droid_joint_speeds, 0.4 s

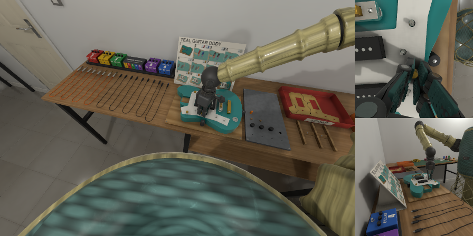R joints 124 30 46 126 -78 -54 -160, 566 -80 79, 0 0 -100, -87 49 0, 10. Torso joints 649. Base. Head 7 55. Camera 122 7 637, 57 7 -82, 12 -99 0

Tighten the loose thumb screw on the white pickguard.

[0.09, -0.07, -0.10, 0.00, 0.07, 0.10, 1.16, 1.00, -0.004, 0.000, 0.000, 0.000, 0.00, 0.00]
